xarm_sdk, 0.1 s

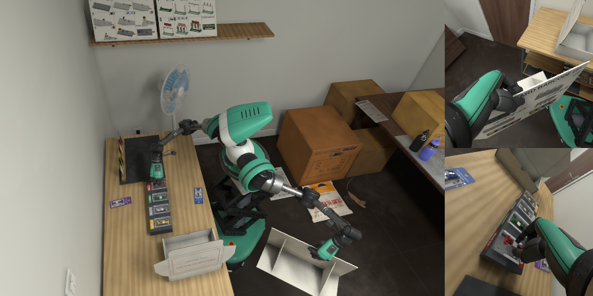R 491 -163 85, 15 -5 -99, 23 97 -1, 3, tips 14 34 124, 16 60 125, 7 44 67, -10 42 60, -22 40 55. L -16 625 228, 4 -56 -83, -83 -47 28, 0, tips 15 -39 124, 22 -52 126, 4 -52 125, -13 -50 121, -27 -47 108. Base. Camera 752 961 1553, -37 -60 -71, -88 46 7
right.set_servo_cartesian([491.0, -163.3, 84.6, -179.2, 8.9, 166.9])
right.set_gripper_position(27)
right.move_thumb(14.5, 33.8, 124.3)
right.move_index(15.7, 59.5, 125.3)
right.move_middle(6.7, 44.2, 67.4)
right.move_ring(-10.0, 41.8, 60.2)
right.move_little(-21.6, 40.4, 54.9)
left.set_servo_cartesian([-15.8, 624.6, 227.6, 161.2, -28.7, -51.1])
left.set_gripper_position(0)
left.move_thumb(14.8, -39.3, 124.2)
left.move_index(22.4, -51.8, 125.5)
left.move_middle(3.7, -52.2, 125.2)
left.move_ring(-13.0, -49.6, 121.4)
left.move_little(-26.9, -47.5, 108.0)
base.move(0.0, 0.0, 0.0)

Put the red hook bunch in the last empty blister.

right.set_servo_cartesian([491.3, -163.2, 73.2, -179.3, 9.0, 166.9])
right.set_gripper_position(0)
right.move_thumb(15.5, 36.9, 123.7)
right.move_index(16.4, 55.8, 124.3)
right.move_middle(6.7, 44.2, 67.6)
right.move_little(-21.3, 40.4, 55.0)
left.set_servo_cartesian([-15.8, 624.5, 228.5, 161.1, -28.7, -51.1])
left.move_thumb(16.2, -65.6, 112.1)
left.move_index(19.1, -33.8, 116.6)
left.move_middle(4.0, -50.7, 124.4)
left.move_ring(-12.2, -45.7, 119.6)
left.move_little(-26.4, -46.5, 107.5)
